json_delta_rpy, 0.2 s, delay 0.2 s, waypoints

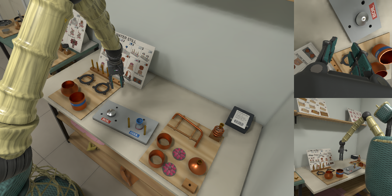R 696 -192 169, 0 1 -100, -67 74 1, 44. Base. Camera 30 -694 913, 63 28 -72, 46 -89 5

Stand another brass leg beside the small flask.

{"arm": {"position": {"x": 35.8, "y": 42.0, "z": -1.9}, "rotation": {"roll": 0.3, "pitch": -0.3, "yaw": -1.3}, "grip": 0.43}, "base": {"forward": 0.1, "left": 0.0, "turn_left": 0.1}}
